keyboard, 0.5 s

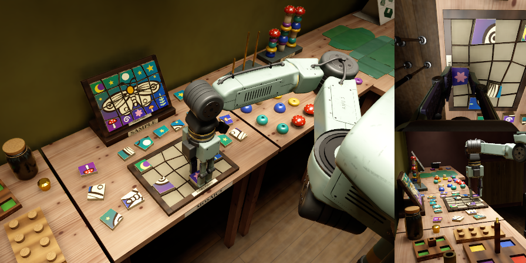R 27 679 556, 0 100 0, -64 0 77, 34. Base. Camera 1418, 2 69 73, 100 -3 0

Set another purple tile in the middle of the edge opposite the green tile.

> f13 w1 x6
